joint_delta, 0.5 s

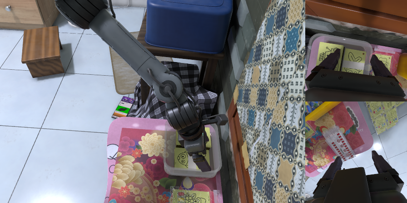R joints 12 -6 -25 75 -2 -89 28, 462 -43 430, 0 0 -100, 0 -100 0, 94. L joints 30 25 -45 45 -19 -35 -106, 587 351 339, 41 14 -90, 33 -94 0, 93. Torso joints 159. Camera 589 -76 1038, -25 60 -76, 91 41 1

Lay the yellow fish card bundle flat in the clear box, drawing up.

R500500499500500500500500 L484527510566481467520501
